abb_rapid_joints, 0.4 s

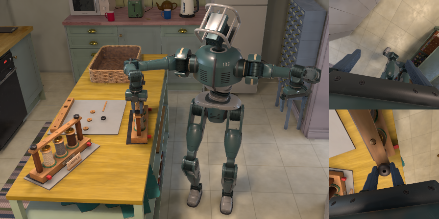R joints 95 58 -79 88 -88 105 -159, 491 -351 198, 0 -1 -100, -17 99 -1, 29. L joints 116 97 -89 120 -79 115 -126, 289 441 219, 0 1 -100, 48 -87 -1, 110. Torso joints 411. Base. Camera 1982 285 1179, -81 -26 -52, -29 96 -3
T_ROB_R: MoveAbsJ [95.2,57.7,-79.3,87.9,-88.1,105.1,-159.2], vmax, fine, tool0;
T_ROB_R: g_MoveTo 28.8;
T_ROB_L: MoveAbsJ [116.2,96.7,-89.3,120.0,-79.3,114.6,-125.5], vmax, fine, tool0;
T_ROB_L: g_MoveTo 110.0;
Set_torso [411.2];
Set_base [0.0,0.0,0.0];

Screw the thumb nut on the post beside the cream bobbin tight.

T_ROB_R: MoveAbsJ [95.0,57.7,-79.1,87.8,-88.2,105.3,-147.6], vmax, fine, tool0;
T_ROB_R: g_MoveTo 19.7;
Set_base [0.1,-0.1,0.0];
